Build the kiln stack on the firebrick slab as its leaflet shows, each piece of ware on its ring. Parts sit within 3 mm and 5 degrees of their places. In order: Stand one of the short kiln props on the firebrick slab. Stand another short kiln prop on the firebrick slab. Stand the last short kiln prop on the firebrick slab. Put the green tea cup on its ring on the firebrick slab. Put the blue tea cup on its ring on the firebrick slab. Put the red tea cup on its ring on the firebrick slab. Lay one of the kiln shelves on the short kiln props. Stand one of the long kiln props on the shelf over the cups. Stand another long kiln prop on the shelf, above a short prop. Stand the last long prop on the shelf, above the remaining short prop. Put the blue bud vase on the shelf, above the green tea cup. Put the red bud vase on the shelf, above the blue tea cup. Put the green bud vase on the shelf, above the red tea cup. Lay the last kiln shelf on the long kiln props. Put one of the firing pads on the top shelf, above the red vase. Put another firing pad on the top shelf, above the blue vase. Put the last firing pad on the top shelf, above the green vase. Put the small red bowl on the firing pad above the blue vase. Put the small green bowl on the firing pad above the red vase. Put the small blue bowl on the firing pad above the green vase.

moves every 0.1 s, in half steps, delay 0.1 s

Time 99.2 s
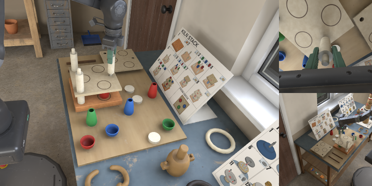C542 R482634447499600500524500597029e414527407

hold
hold
R500500500
R502504499
R501508497
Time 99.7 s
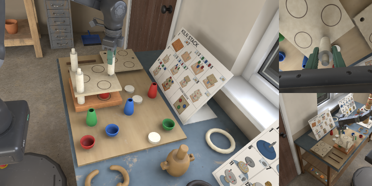C542 R482635447499600500524500597029e414527407

R499508498
R497510499
R497510499
R499506498
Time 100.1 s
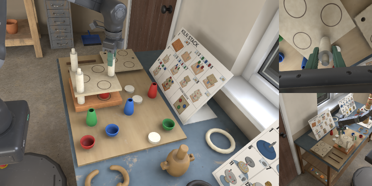C542 R482638447499600500524500597029e415528408

R499504498500500500514
hold
hold
hold
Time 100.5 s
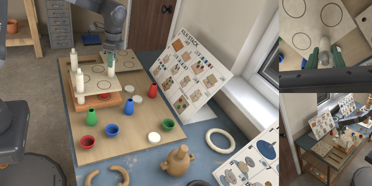C542 R483639447499600500524500597032e416528409

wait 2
R499496498
R498488497
R498474497
R498450497
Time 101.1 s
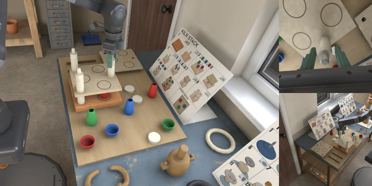C542 R483638447499600500524500597043e416528408

R500434496
R508436486
R519452473
R532482456
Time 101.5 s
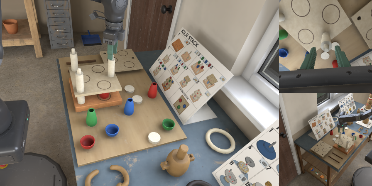C542 R483626446499600500524500597043e412526404

R542512441500500500511
R548538432
R549552429
R549562429
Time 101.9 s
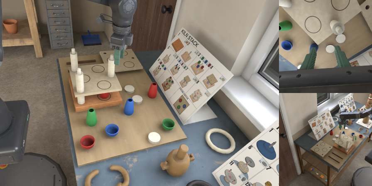C542 R492627434499600500524500597043e416526401

R546566433
R543570440
R537572448
R524568462
